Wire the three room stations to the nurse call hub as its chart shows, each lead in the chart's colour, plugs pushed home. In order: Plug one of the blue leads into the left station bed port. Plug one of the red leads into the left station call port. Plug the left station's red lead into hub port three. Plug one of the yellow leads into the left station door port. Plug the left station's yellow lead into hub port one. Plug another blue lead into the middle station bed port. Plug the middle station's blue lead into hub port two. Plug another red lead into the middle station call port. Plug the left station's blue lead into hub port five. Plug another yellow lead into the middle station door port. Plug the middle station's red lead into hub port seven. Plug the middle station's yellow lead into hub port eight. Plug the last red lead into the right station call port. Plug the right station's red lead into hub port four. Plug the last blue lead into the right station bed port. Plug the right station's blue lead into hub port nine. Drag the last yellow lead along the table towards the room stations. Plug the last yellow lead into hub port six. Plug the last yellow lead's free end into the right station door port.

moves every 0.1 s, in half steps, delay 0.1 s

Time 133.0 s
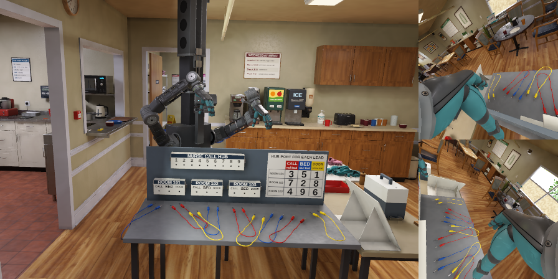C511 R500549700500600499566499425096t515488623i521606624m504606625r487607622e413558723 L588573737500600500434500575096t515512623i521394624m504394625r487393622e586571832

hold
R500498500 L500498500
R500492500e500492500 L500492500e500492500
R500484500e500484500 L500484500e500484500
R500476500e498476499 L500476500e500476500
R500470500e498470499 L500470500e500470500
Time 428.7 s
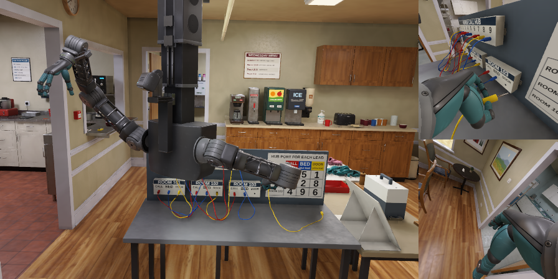C511 R352518567499600499446499416096t515488623i521606624m504606625r487607622e351527657 L597659692516587547595500469002t518465606i518441607m507455562r489456556e592603574

L424422520502480501500
L423424522502480501500e502504525
L417430520499478502500e500512531
L408442520499480502500
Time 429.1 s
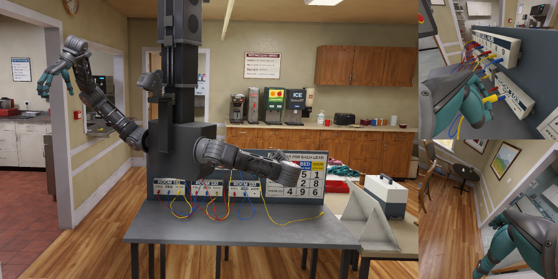C511 R352518567500600499446499416096t515488623i521606624m504606625r487607622e351527657 L581643697509586549599500483002t518465606i518441607m507455562r489456556e593602578

L401452520500486500500
L396468516500490500500
L392480515e496518536
L390492514502496501500e492530538
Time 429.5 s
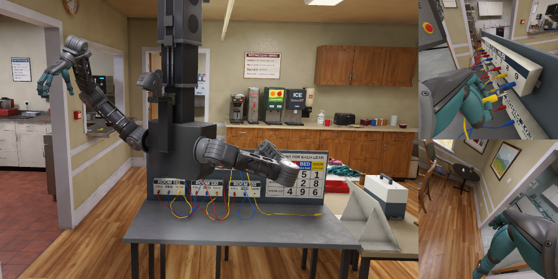C511 R352518567499600499446499416096t515488623i521606624m504606625r487607622e351527657 L561633701503587549600499494002t518465606i518441607m507455562r489456556e593603585

L389498512e490530541
L387504511502496501500
L387506511e483530556
L390506514500496500500e476544561
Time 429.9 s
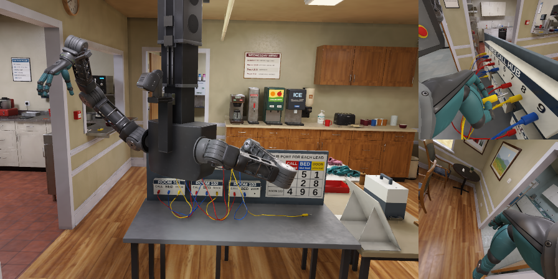C511 R352518567499600499446499416096t515488623i521606624m504606625r487607622e351527657 L538633703502587550600500497002t518465606i518441607m507455562r489456556e591609593

L395508517e474540564
L420514528e476526561
L457520537e479516550
L488518534t502489495i503512493m500500501e485514531
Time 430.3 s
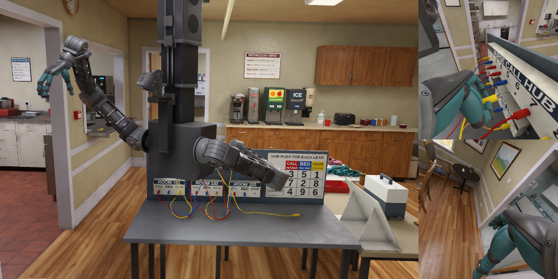C511 R352518567499600499446499416096t515488623i521606624m504606625r487607622e351527657 L518635707501587550600500498002t518465606i518441607m507455562r489456556e587616606

L499508520t501492496i502510494
L502504507
hold
L500500500t502491496
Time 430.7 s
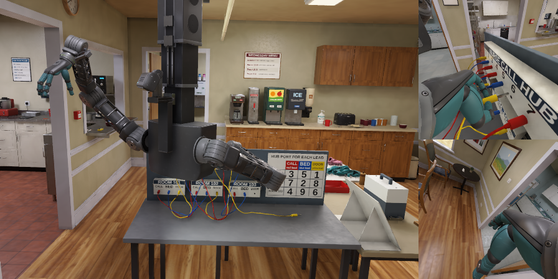C511 R352518567500600499446499416096t515488623i521606624m504606625r487607622e351527657 L516637712501587550600500498002t517465606i519441607m507455563r489456556e585618610

hold
hold
hold
hold
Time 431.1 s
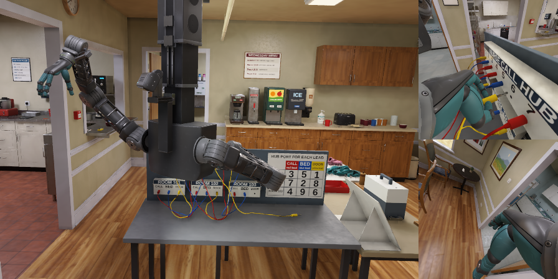C511 R352518567499600499446499416096t515488623i521606624m504606625r487607622e351527657 L516637712501587550600500498002t518465606i518441607m507455563r489456556e585618610

hold
hold
hold
L503508503
L503514505
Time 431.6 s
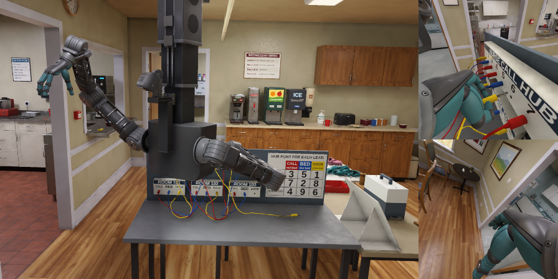C511 R352518567499600499446499416096t515488623i521606624m504606625r487607622e351527657 L516637712501587550600500498002t518465606i518441607m507455563r489456556e585618610

L503518505
L503518505500502500500
L505512507
L502504510
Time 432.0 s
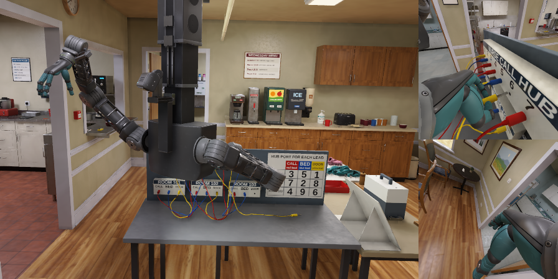C511 R352518567499600500446499416096t515488623i521606624m504606625r487607622e351527657 L517640713501587550600500498002t518465606i518441607m507455563r489456556e584619610

L500500510
L500500510
L501496506
L500492503
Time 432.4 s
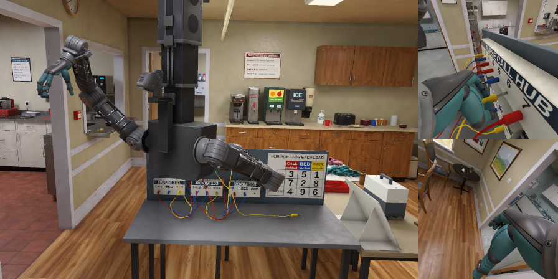C511 R352518567500600499446499416096t515488623i521606624m504606625r487607622e351527657 L517641715501587550600500498002t518465606i518441607m507455563r489456556e584619611

L500490503
L500490503
hold
hold
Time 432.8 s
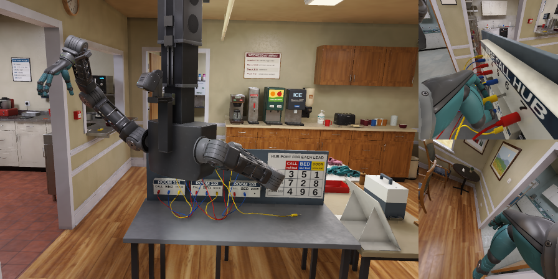C511 R352518567499600499446499416096t515488623i521606624m504606625r487607622e351527657 L517639715501587550600500498002t518465606i518441607m507455563r489456556e584618612

L500498500
Lt501492497
hold
hold
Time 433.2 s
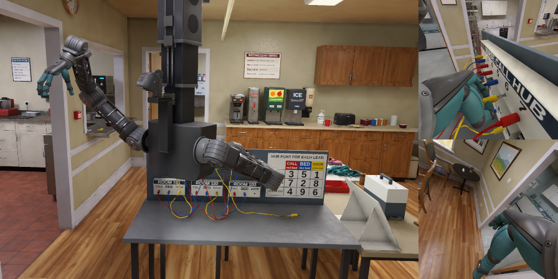C511 R352518567499600499446499416096t515488623i521606624m504606625r487607622e351527657 L517639715501587550600500498002t518465606i518441607m507455563r489456556e584618612

L500498503
L501498506
L500500510
L500500513
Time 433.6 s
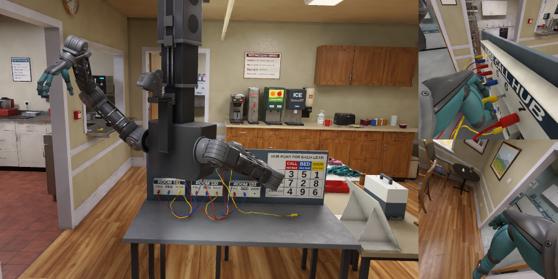C511 R352518567499600499446499416096t515488623i521606624m504606625r487607622e351527657 L517639716501587550600500498002t518466606i518441607m507455563r489456556e583618613

L500498516t501490496i502511493e491506514
L503498518t502488494i503513491e488514511
L503498521t502486493i503515490e487516513
L503498521t503483491i504517488e487514513
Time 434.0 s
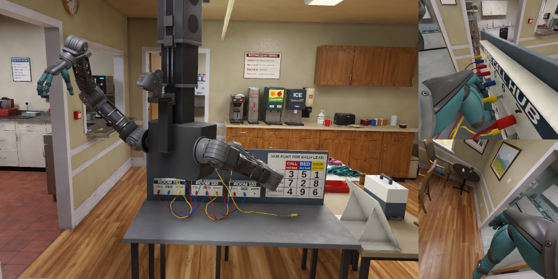C511 R352518567500600499446499416096t515488623i521606624m504606625r487607622e351527657 L517639718501587550600500498002t517465606i518441607m507455563r489456556e582619614

L506498521t503481490i504518486e489508514
L507498524t504480489i504520485
L504496527
L504496529t506480489
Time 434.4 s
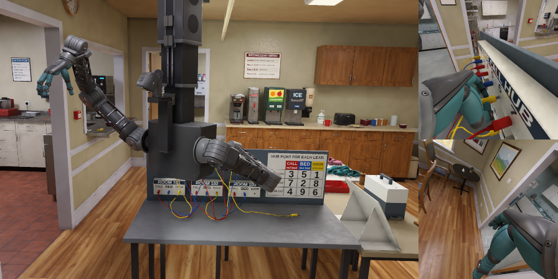C511 R352518566499600499446499416096t515488623i521606624m504606625r487607622e351527657 L517639720501587549600500498002t515465606i518441607m507455563r489456556e580621616

L506498528
L505496525
L505496522t505479487i504519487
hold
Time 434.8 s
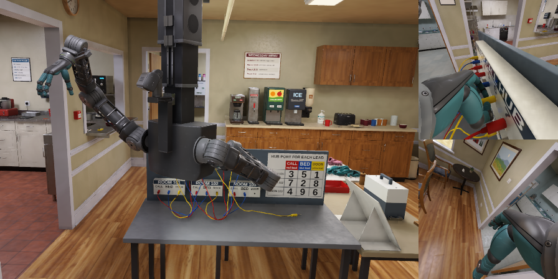C511 R352518566499600499446499416096t515488623i521606624m504606625r487607622e351527657 L517639722501587549600500498002t515465605i518441607m507455563r489456556e579621618

hold
hold
hold
L502498507t503489495i502511494
L500500500t500501500i500501500
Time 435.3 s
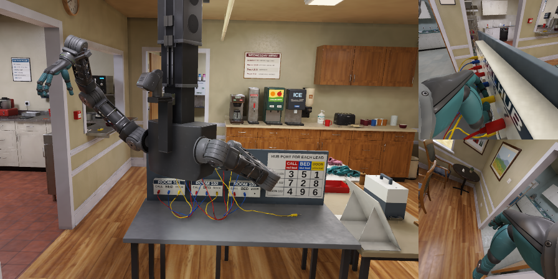C511 R352518566500600499446499416096t515488623i521606624m504606625r487607622e351527657 L517639723501587550600500499002t514464605i518440608m507455563r489456556e579621619

L500500497t500502500i500498500
L500502497t500505500i500496500
L500502497i500496500
Lt500504501
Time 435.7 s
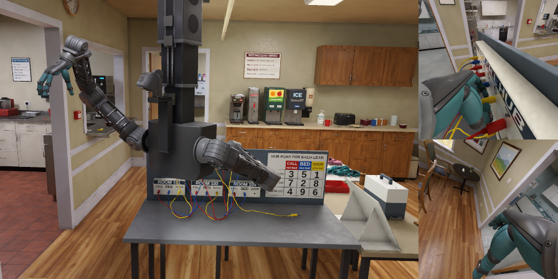C511 R352518567499600499446499416096t515488623i521606624m504606625r487607622e351527657 L517639722501587550600500498005t514467605i518437608m507455563r489456556e580621617

Lt499503501
hold
Lt499504500
Lt498504500
L504498498
L504496495t498504501
L505488491t498504501
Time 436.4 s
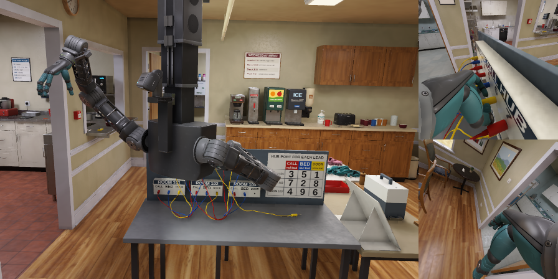C511 R351518567499600500446499416096t515488623i521606624m504606625r487607622e351527657 L517639722501587550600500498008t514469604i518436608m507455563r489456556e580621617

L506478487t499507502i499497500m500501503r500501502
L513464475t501508502m500501507r501503506
L526458462499502502500t503504501i499497500m500502507r501503506
L558466457500506500500t504500501m500501507r500502507
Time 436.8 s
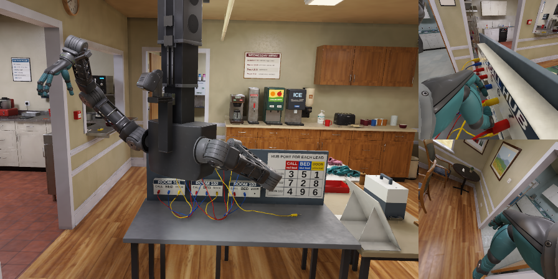C511 R352518567499600500446499416096t515488623i521606624m504606625r487607622e351527657 L518634719501587550600500498015t513475606i518433608m507456566r490458558e582619616

L590478460500512500500t503498500m500500505
L607488461500514500500r500500503
L611490462499512502500r500500502e522484423
L610492464499512502500
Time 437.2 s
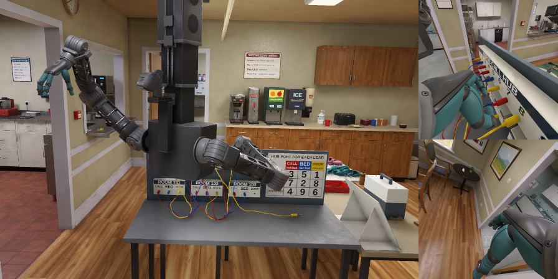C511 R352518567499600500446499416096t515488623i521606624m504606625r487607622e351527657 L534629711505587550600500491015t517475607i517432608m507457573r490460565e588615602

L610496464500514500500
L610504464500514500500
L609516465498514499500e510468431
L602528470498522499500e508464434
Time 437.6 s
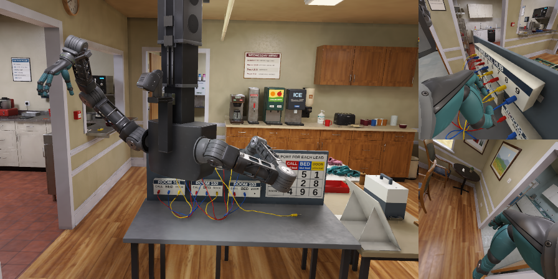C511 R352518567499600500446499416096t515488623i521606624m504606625r487607622e351527657 L557628703509587549598501482015t517474606i517432608m507456574r490460566e591611587

L595540472500530500500e502470437
L588552474500534500500e500472443
L583558478500534500500e500472453
L579564479500534500500
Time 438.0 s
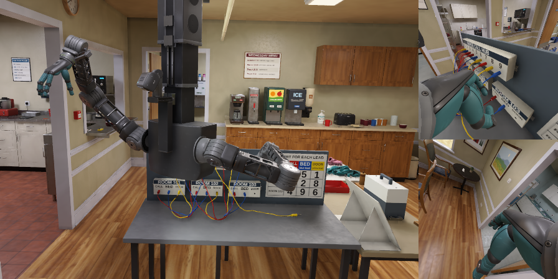C511 R352518567499600500446499416096t515488623i521606624m504606625r487607622e351527657 L577636697518587546593501464015t517474606i517432608m507456574r490460566e592604574

L578570481500532500500
L576572480498532499500
L575572481500534500500
L576572480500534500500
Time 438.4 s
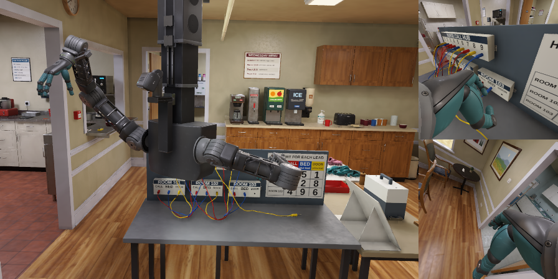C511 R352518567499600500446499416096t515488623i521606624m504606625r487607622e351527657 L596651692529587540580500441015t517474606i517432608m507456574r490460566e591602567

L576572483501532498500
L576570483500532497500
L575570481498534499500
L575570481500534500500
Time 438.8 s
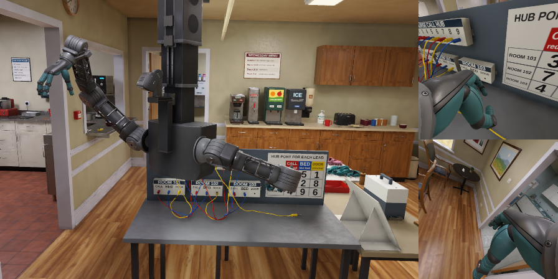C511 R352518567499600500446499416096t515488623i521606624m504606625r487607622e351527657 L610664688537587533567500426015t517474606i517432608m507456574r490460566e590604566

L571568483500530500500
L547546490500520500500
L522518495
hold
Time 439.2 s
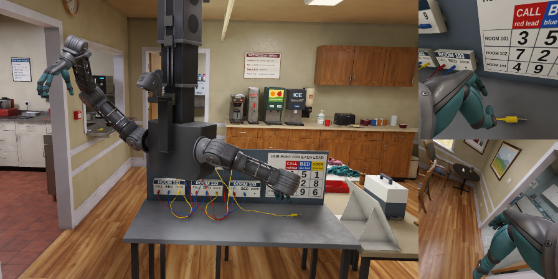C511 R352518567500600500446499416096t515488623i521606624m504606625r487607622e351527657 L624677685542587525550500414015t517474606i517432608m507456574r490460566e589608569

L501500498
hold
hold
L499500502500502500500
hold
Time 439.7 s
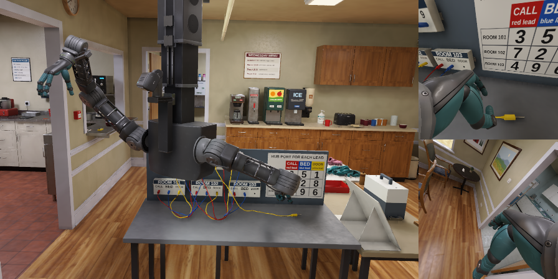C511 R352518567499600499446499416096t515488623i521606624m504606625r487607622e351527657 L624677684543587525550500413015t517474606i517432608m507456574r490460566e589608569

hold
hold
L511528506500514500500
L520558514498530499500
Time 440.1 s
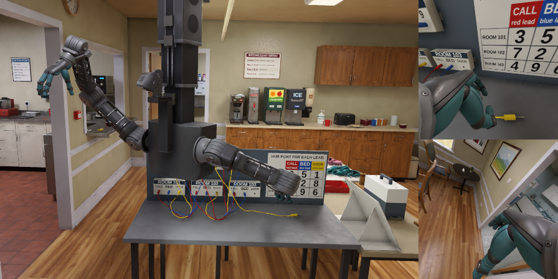C511 R352518567500600499446499416096t515488623i521606624m504606625r487607622e351527657 L624677685543587524549500413015t517474606i517432608m507456574r490460566e589608569

L520576519500538497500
L519570518501538498500e478564536
L515546510501526498500
L507522504500512500500
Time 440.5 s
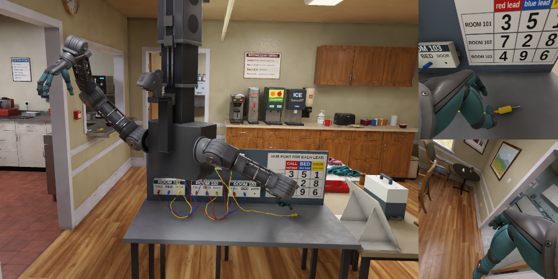C511 R352518567500600499446499416096t515488623i521606624m504606625r487607622e351527657 L628690687548587514528500404015t517474606i517432608m507456574r490460566e587617576

hold
hold
hold
hold
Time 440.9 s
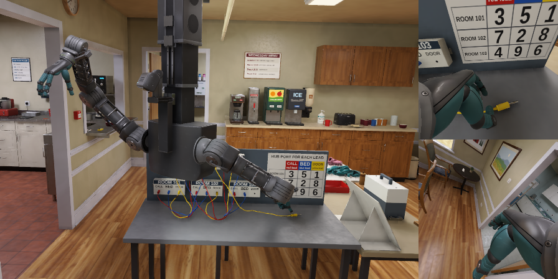C511 R352518567500600499446499416096t515488623i521606624m504606625r487607622e351527657 L629693688548587511523500403015t517474606i517432608m507456574r490460566e586620577

hold
L519516502
L536530506500498500500
L539536509
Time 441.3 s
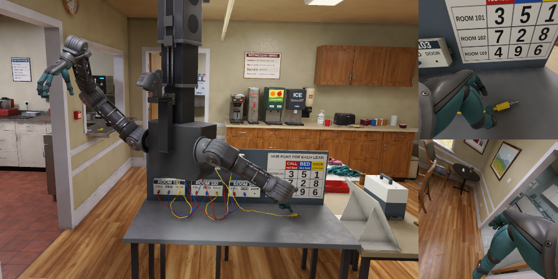C511 R352518567499600499446499416096t515488623i521606624m504606625r487607622e351527657 L630694688548587511523500403015t517474606i517432608m507456574r490460566e586621578

L531532507
L519530502
L512524502
L506520502
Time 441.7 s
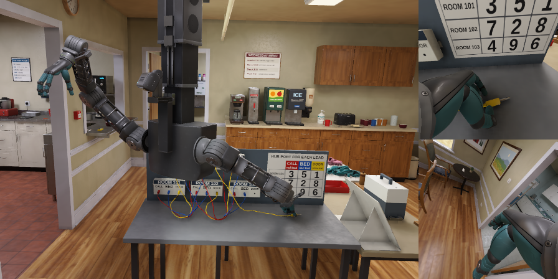C511 R352518567500600499446499416096t515488623i521606624m504606625r487607622e351527657 L637701689548587512524500403015t517474606i517432608m507456574r490460566e585623585

L502520501
L500514500
hold
hold
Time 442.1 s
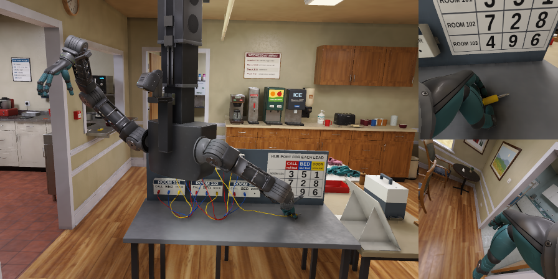C511 R352518567500600499446499416096t515488623i521606624m504606625r487607622e351527657 L638704690548587512524500403015t517475606i517432608m507456574r490460566e585624586

hold
L500502497
L500498497t501495499i501505498r500500499
Lt501487496i502512495m500500497r500500497
Lt502480492i504518491
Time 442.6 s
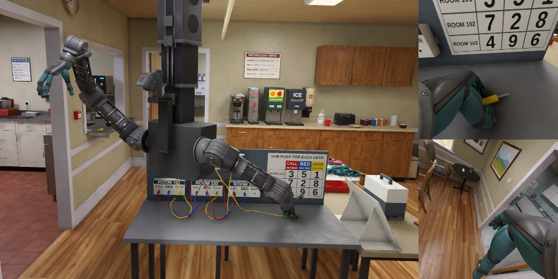C511 R352518567500600500446499416096t515488623i521606624m504606625r487607622e351527657 L638704689548587512524500403014t517474606i517433607m507456574r490460566e585624586

Lt502481491i503516491m500500497r500500497
Lt502484493i502514493m500500497r500500497
Lt501488495i499511495m500500497
Lt501493496i499508497m500500497r500500497
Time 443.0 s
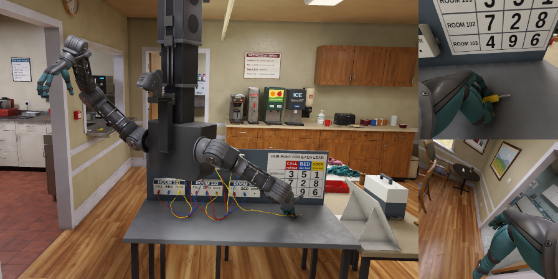C511 R352518567500600499446499416096t515488623i521606624m504606625r487607622e351527657 L638704689548587512524500403002t518465605i521440606m507456570r490460562e585623586

Lt501495496i501507497m500500497r500499497
Lt501495497m500500497
Lt501492497i502509497m500500497r500499497
hold
